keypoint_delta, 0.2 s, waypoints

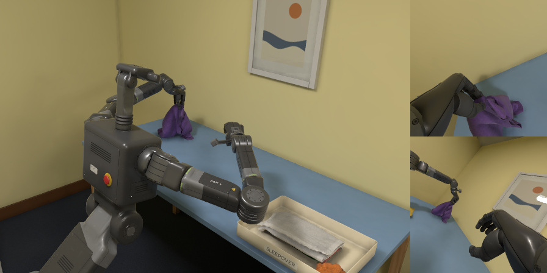R 120 679 1567, -8 71 70, -8 -71 70, 42, tips 15 18 125, 21 75 125, 4 76 125, -12 76 121, -28 78 109. L -115 741 2147, 9 99 14, -50 17 -85, 4, tips 14 -33 125, 22 -51 126, 3 -53 126, -13 -49 122, -28 -49 109. Base. Camera 1721, 1 40 92, 100 -3 0

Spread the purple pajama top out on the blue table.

R500500500500504497500498503t500500500i500500500m500500500r500500500l500500500 L503461484509498514505497506t505463483i498520491m501511494r500502499l500500500 B500500500
